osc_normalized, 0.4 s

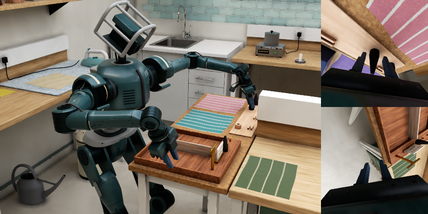R 524 -248 1004, 9 43 -90, -10 90 42, 29. L 378 649 920, 24 24 -94, -70 71 0, 47. Base. Camera 1212 -1123 1642, -60 71 -36, 76 65 0

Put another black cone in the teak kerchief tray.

[0.000, 0.000, 0.000, 0.000, 0.000, 0.000, 0.47, -0.001, -0.001, -0.085, 0.000, 0.000, 0.000, 0.14, 0.000, 0.000, 0.000]
